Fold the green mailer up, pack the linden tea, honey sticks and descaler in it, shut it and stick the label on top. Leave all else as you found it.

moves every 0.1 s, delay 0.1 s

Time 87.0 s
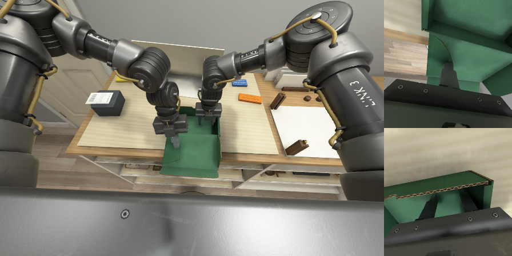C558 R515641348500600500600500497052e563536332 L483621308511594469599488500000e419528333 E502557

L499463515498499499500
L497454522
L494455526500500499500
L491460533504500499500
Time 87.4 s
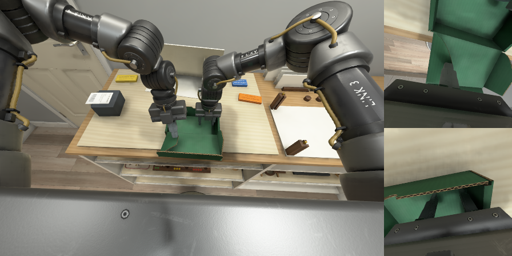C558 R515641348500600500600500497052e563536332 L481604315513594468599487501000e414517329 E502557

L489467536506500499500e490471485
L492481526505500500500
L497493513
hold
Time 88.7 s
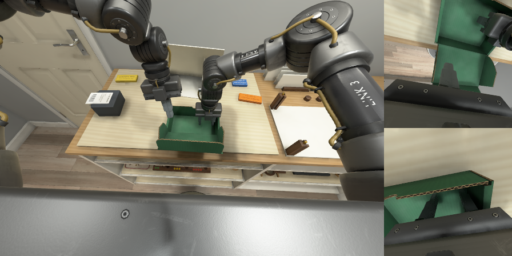C558 R515641348500600500600500497052e563536331 L479595325513596474599486500000e411509325 E502557

R500460501 L452510518507500504500
R498439502e507453490 L438511522509500504500
R500436498500502500532 L437510519510501504500
R518448495500510500500 L438510518510501505500e463499483
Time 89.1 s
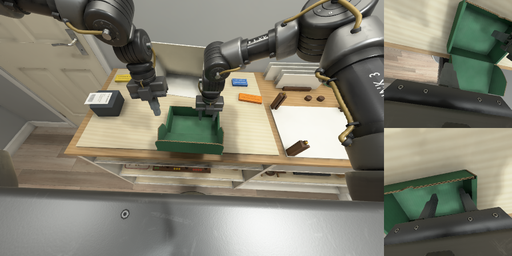C558 R515628347500600499600500497052e565526328 L463598329510598481599490499000e401509320 E502557

R540465494500519500539 L440511519510501505500e465500482
R557481495500526500500 L442511521510500506500
R563488494499530500500 L445510520509500505500
R564490492499531500500 L463507513506500504500
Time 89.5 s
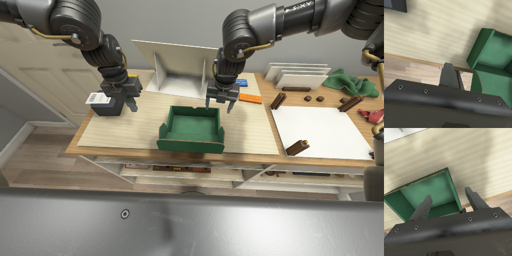C558 R528612346500600500597500475088e580515324 L439603338503600495600496497000e386510314 E502557

R562490490499531499500e556496478 L484503504
R563490491500531499500e553495474 L498500500
R564492492500530500500e549497472
R564491492499530500500
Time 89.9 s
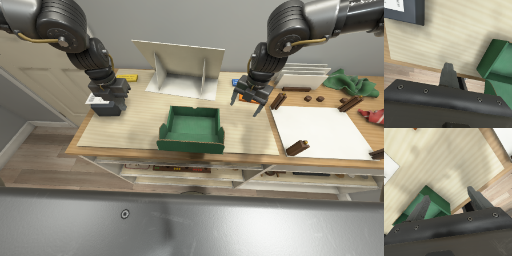C558 R554607343500600500577500436091e603514315 L429604341500600500600500497000e381511311 E502557

R562491492499530500500
R562490492499531499500
R562491492500530499500
R563490492500530499500e536503463 L500500500
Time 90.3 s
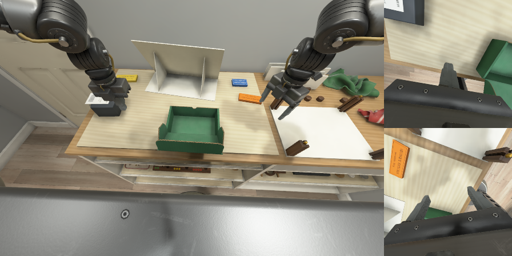C558 R579604339499600500542500409091e623514301 L429605341500600500600500497000e381511311 E502557

R563491492500530499500e531503464
R563490492500531499500e528505465
R562491492499531499500e523503467
R562490492499530500500e518500470
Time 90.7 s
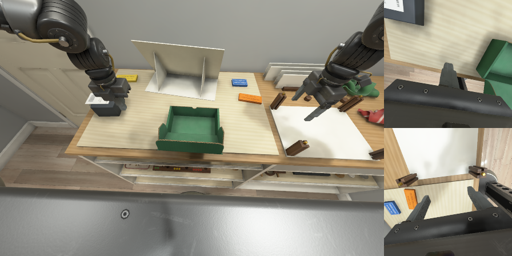C558 R605600336500600500501500400091e637516286 L429604341500600500600500497000e381511311 E502557

R563490493500530499500e515500473
R564490493500531499500e513503477
R559491492500529499500e510503481
R538494495500519499500e505501490
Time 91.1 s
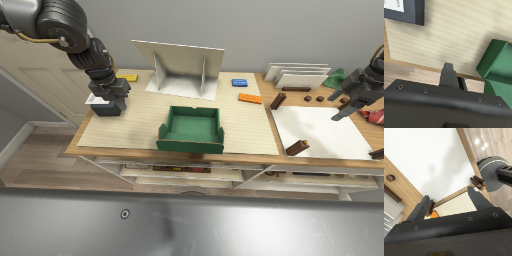C558 R630596333499600500459499409091e644517275 L429604341500600500600500497000e381511311 E502557

R516497499
hold
hold
hold
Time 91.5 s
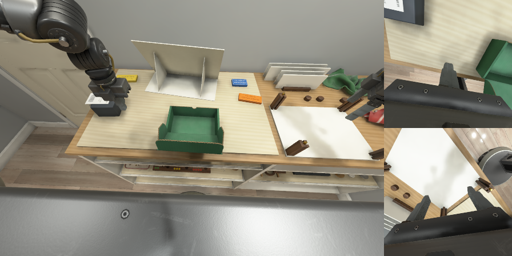C558 R640594332500600500444500417091e645518272 L429605341500600500600500497000e381511311 E502557

hold
hold
L500499498
L500499498
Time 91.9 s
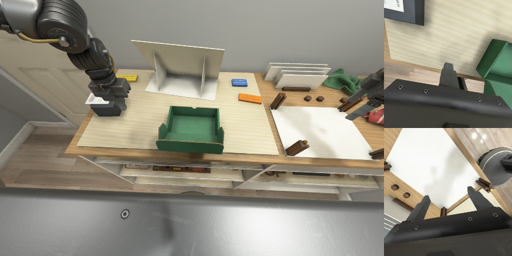C558 R640595332500600500444500417091e645518272 L429605341500600500600500497000e381511311 E502557

R500499500
L500499499
hold
hold
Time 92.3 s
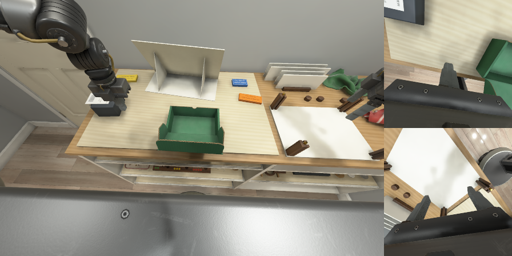C558 R640594332500600500444500417091e645518272 L429604340500600500600500497000e381511311 E502557

hold
B500500506
B500500518
R499500501 B500500534
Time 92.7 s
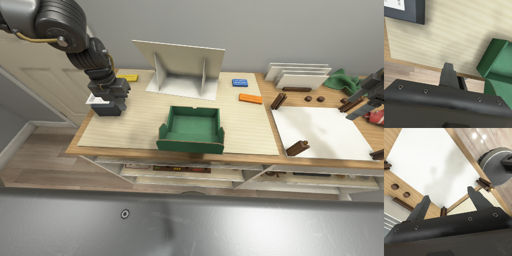C558 R640594332500600500444500417091e645518271 L429604340500600500600500497000e381511311 E502557

L498501500 B500500547
R497499502 L497501500 B500500559
B500500567
L498500499 B500500575
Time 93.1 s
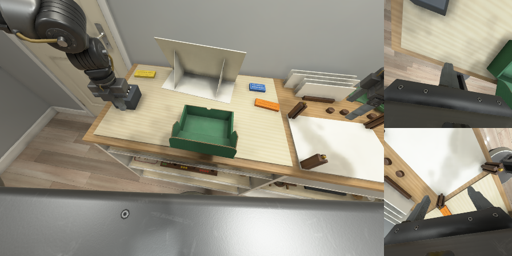C558 R640594332500600500444500417091e646518269 L429604340500600500600500497000e383511313 E502557

B500500579
R499500500 B500500579
B500500576
B500500572
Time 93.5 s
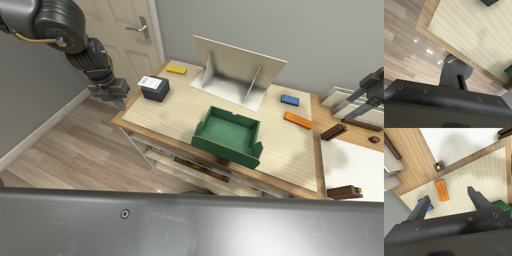C558 R640594332500600500444500417091e646518269 L429604340500600500600500497000e383511313 E502557

B500500563
R501500499 B500500553
R502500498 L502499499 B500500542
B500500527
